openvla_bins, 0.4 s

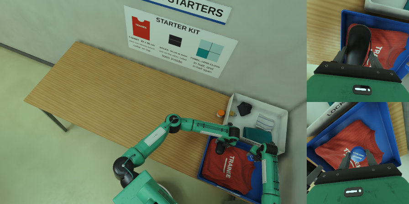R 665 375 1312, -3 46 89, 73 61 -30, 48. L 482 294 1363, -2 48 88, 92 36 -17, 70. Base. Camera 2303, 3 -48 -88

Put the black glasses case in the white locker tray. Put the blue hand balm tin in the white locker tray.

129 128 130 128 128 128 105 129 128 129 128 128 128 156 176 128 128
